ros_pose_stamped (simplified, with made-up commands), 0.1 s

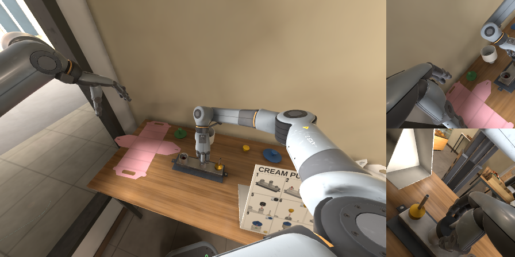R 487 -165 944, -1 -2 -100, -96 29 0, 43, tips 17 15 124, 26 73 125, 6 75 124, -13 42 57. L 604 176 1234, 0 0 -100, -71 70 0, 96, tips 17 13 122, 29 -106 123, 6 -107 125, -18 -107 121. Base. Camera 132 -20 1503, 71 -17 -69, -23 -97 0
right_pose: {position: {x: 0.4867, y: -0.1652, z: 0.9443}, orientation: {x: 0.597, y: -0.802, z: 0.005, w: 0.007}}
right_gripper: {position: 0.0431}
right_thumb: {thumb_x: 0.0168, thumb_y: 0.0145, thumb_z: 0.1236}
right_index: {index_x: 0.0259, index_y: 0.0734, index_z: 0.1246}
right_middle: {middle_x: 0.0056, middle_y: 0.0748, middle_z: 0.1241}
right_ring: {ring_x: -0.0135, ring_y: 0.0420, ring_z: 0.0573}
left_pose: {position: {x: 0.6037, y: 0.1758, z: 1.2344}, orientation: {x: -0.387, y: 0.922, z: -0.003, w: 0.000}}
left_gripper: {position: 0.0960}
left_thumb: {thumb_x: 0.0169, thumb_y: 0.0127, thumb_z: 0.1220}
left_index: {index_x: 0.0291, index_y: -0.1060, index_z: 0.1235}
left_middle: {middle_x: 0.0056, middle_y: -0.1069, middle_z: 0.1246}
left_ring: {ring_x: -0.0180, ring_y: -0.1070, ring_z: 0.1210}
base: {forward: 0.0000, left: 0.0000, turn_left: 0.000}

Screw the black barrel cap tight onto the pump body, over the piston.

right_pose: {position: {x: 0.4841, y: -0.1634, z: 0.9433}, orientation: {x: 0.393, y: -0.919, z: 0.004, w: 0.002}}
right_gripper: {position: 0.0282}
right_thumb: {thumb_x: 0.0190, thumb_y: 0.0427, thumb_z: 0.1175}
right_index: {index_x: 0.0251, index_y: 0.0635, index_z: 0.1226}
right_middle: {middle_x: 0.0056, middle_y: 0.0639, middle_z: 0.1211}
right_ring: {ring_x: -0.0132, ring_y: 0.0413, ring_z: 0.0578}
left_pose: {position: {x: 0.6025, y: 0.1765, z: 1.2348}, orientation: {x: -0.387, y: 0.922, z: -0.003, w: 0.001}}
base: {forward: 0.0001, left: 0.0000, turn_left: 0.000}
